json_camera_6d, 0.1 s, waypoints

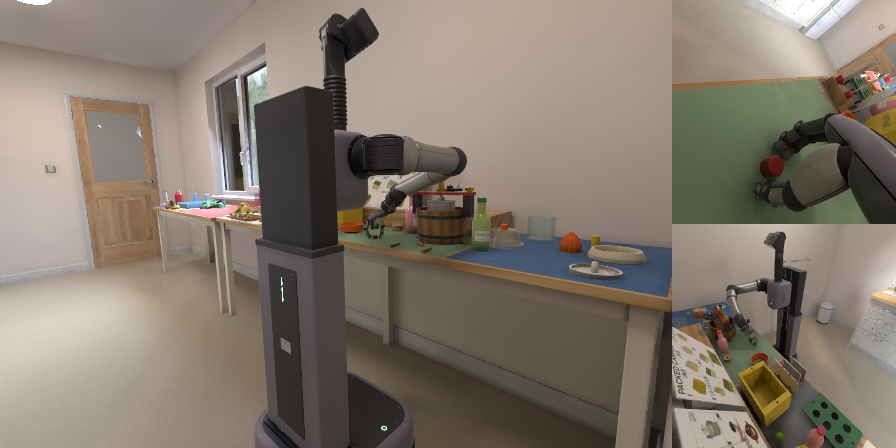R 161 48 1314, 3 99 14, -88 -4 47, 33, tips 13 17 104, 20 62 105, 6 62 105, -9 34 56. Base. Camera 998, -3 -99 -15
{"arm": {"position": [0.161, 0.048, 1.314], "rotation": [-0.468, 0.142, -0.872, -0.883, -0.038, 0.468], "gripper": 0.033, "thumb": [0.013, 0.017, 0.104], "index": [0.020, 0.062, 0.105], "middle": [0.006, 0.062, 0.105], "ring": [-0.009, 0.034, 0.056]}, "base": [0.000, 0.000, 0.000]}

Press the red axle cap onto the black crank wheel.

{"arm": {"position": [0.161, 0.048, 1.314], "rotation": [-0.468, 0.141, -0.872, -0.883, -0.038, 0.468], "gripper": 0.019, "thumb": [0.013, 0.024, 0.104], "index": [0.020, 0.054, 0.105], "middle": [0.005, 0.054, 0.105], "ring": [-0.009, 0.034, 0.056]}, "base": [0.000, 0.000, -0.001]}
